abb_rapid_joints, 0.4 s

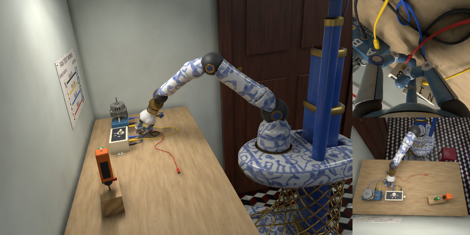R joints 16 43 -19 86 40 21 -153, 653 -319 27, 52 -25 -82, 3 96 -28, 11, tips 0 -18 138, -18 -10 95, 1 2 140. Torso joints 414. Base. Camera 613 1056 664, -11 -91 -39, -98 16 -10
MoveAbsJ [16.4,43.0,-19.0,86.1,39.7,21.0,-153.0], vmax, fine, tool0;
g_MoveTo 11.0;
Set_thumb [0.0,-18.0,138.2];
Set_index [-17.8,-10.0,95.0];
Set_middle [0.9,2.0,139.9];
Set_torso [413.6];
Set_base [0.0,0.0,0.0];

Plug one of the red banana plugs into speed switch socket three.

MoveAbsJ [14.7,43.3,-19.1,86.8,39.5,19.7,-151.4], vmax, fine, tool0;
g_MoveTo 12.7;
Set_thumb [0.0,-9.6,133.7];
Set_index [-17.8,-9.9,95.6];
Set_middle [3.6,-12.8,132.3];
